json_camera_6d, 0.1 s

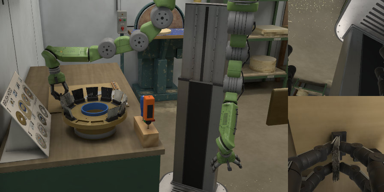R -468 6 1752, 12 91 40, 96 -21 18, 2, tips 18 -8 145, 18 10 146, -18 10 146, -18 -8 146. L 452 383 1702, 21 61 76, -97 18 13, 126, tips 18 74 147, 18 -74 147, -18 -74 147, -18 74 147. Base. Camera 1577, 2 -93 -37
{"right": {"position": [-0.468, 0.006, 1.752], "rotation": [-0.247, -0.363, 0.899, 0.962, -0.206, 0.181], "gripper": 0.002, "thumb": [0.018, -0.008, 0.145], "index": [0.018, 0.010, 0.146], "middle": [-0.018, 0.010, 0.146], "ring": [-0.018, -0.008, 0.146]}, "left": {"position": [0.452, 0.383, 1.702], "rotation": [0.057, 0.769, -0.636, -0.975, 0.180, 0.130], "gripper": 0.126, "thumb": [0.018, 0.074, 0.147], "index": [0.018, -0.074, 0.147], "middle": [-0.018, -0.074, 0.147], "ring": [-0.018, 0.074, 0.147]}, "base": [0.000, 0.000, 0.000]}

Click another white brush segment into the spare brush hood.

{"right": {"position": [-0.469, 0.003, 1.750], "rotation": [-0.247, -0.363, 0.899, 0.962, -0.205, 0.182], "gripper": 0.000, "thumb": [0.018, 0.021, 0.127], "index": [0.018, -0.031, 0.116], "middle": [-0.018, -0.031, 0.116], "ring": [-0.018, 0.032, 0.116]}, "left": {"position": [0.452, 0.383, 1.702], "rotation": [0.058, 0.769, -0.637, -0.975, 0.182, 0.131], "gripper": 0.126, "thumb": [0.018, 0.074, 0.147], "index": [0.018, -0.074, 0.147], "middle": [-0.018, -0.074, 0.147], "ring": [-0.018, 0.074, 0.147]}, "base": [0.000, 0.000, 0.000]}
